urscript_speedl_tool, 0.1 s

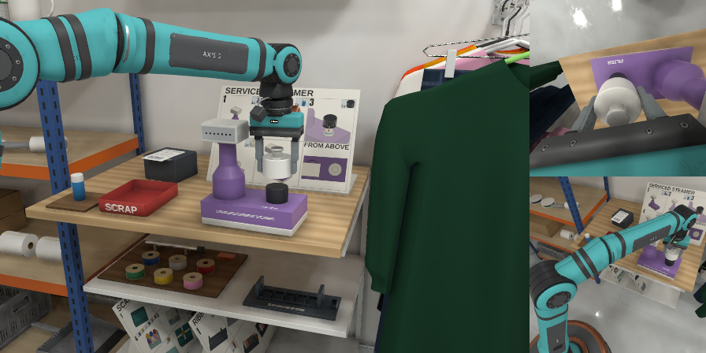R 24 302 1022, 0 100 0, -97 0 25, 65. Camera 443, 0 30 95, 100 1 0

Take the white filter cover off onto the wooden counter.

speedl(in_tool([-0.039, -0.030, -0.092, -0.01, 0.01, 0.09]), a=5)
rq_move(128)
